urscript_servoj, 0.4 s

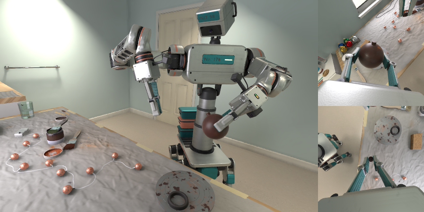R joints 86 66 -72 92 -118 109 -74, 573 -434 256, 15 24 -96, 91 -42 4, 17. L joints 78 -11 -74 42 -93 44 -85, 707 -266 243, 28 -82 -49, -84 4 -54, 77. Torso joints 319. Camera 1146 -495 443, -95 11 -28, 11 99 3
servoj([1.4939, 1.1569, -1.2564, 1.6119, -2.0536, 1.9010, -1.2925]) # right
rq_move(225) # right
servoj([1.3605, -0.1885, -1.2892, 0.7321, -1.6304, 0.7698, -1.4838]) # left
rq_move(118) # left
set_torso([0.319])

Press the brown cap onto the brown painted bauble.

servoj([1.5726, 0.9653, -1.2129, 1.4722, -2.0219, 1.9069, -1.3177]) # right
rq_move(240) # right
rq_move(135) # left
